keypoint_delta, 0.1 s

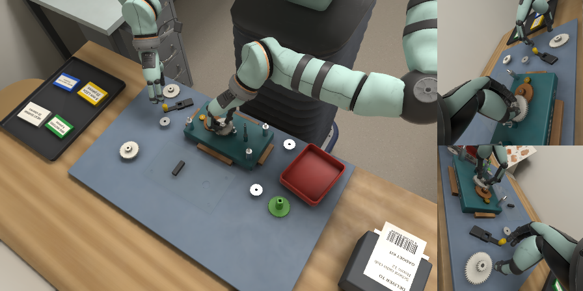R -219 675 563, 0 100 0, -3 0 -100, 44, tips 13 11 105, 18 67 105, 3 68 105. L -55 669 447, 1 100 0, 92 0 38, 8, tips 13 -29 103, 17 -50 105, 3 -50 105. Base. Camera 1558, -8 86 50, 100 10 0

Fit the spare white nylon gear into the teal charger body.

R477495454503499504498499495t500500500i500500500m500500500 L500500499492500497506500503t501487495i500509497m500503499 B500500500
